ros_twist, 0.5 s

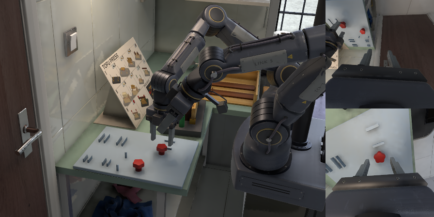R 425 106 873, 0 0 -100, -99 16 0, 61. L 320 361 1089, 52 -2 -85, 1 100 -2, 46. Base. Camera 2 1231 1598, 32 -84 -45, -93 -37 3

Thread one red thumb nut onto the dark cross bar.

right_twist: {linear: {x: 0.000, y: -0.001, z: -0.021}, angular: {x: 0.00, y: 0.00, z: 0.00}}
right_gripper: {position: 0.061}
left_twist: {linear: {x: 0.000, y: 0.000, z: 0.000}, angular: {x: 0.00, y: 0.00, z: 0.00}}
left_gripper: {position: 0.046}
cmd_vel: {linear: {x: 0.000, y: 0.000}, angular: {z: 0.000}}
